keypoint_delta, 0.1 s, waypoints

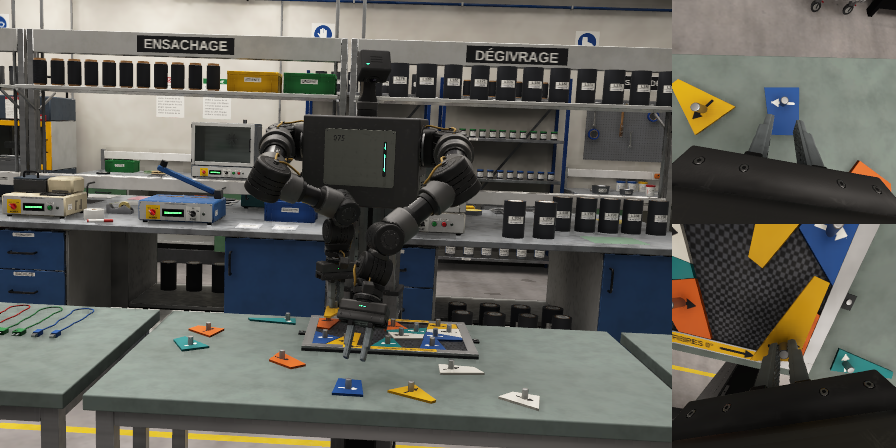R 16 509 2033, 0 100 0, -90 0 -44, 12. L 61 512 1580, -19 83 -52, -95 -2 32, 29. Base. Camera 581, 0 14 99, 100 -4 0

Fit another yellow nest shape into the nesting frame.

R536510518491500490510500510 L493508458493496500490495494
